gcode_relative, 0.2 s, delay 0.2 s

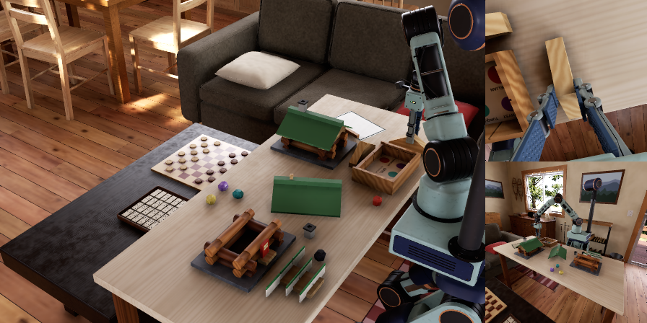R 282 -455 61, 0 -1 -100, 0 -100 1, 27. Base. Camera -267 1265 1093, 50 -67 -55, -81 -59 -3

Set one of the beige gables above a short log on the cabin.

G91 G1 X0.0 Y0.0 Z6.4 A0.0 B0.0 C0.0 S18.0
